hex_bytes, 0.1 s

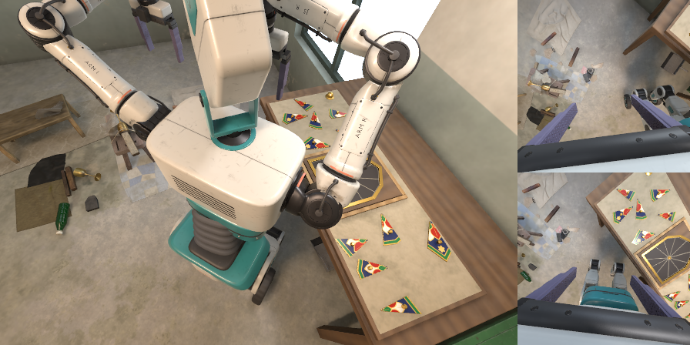R 13 466 583, 0 100 0, 88 0 -48, 128. L -327 520 827, 0 100 0, 88 0 -47, 128. Base. Camera 795, 2 85 52, 100 -3 0

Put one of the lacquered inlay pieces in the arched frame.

80080080080080080000080080080080080080000083B7FE731
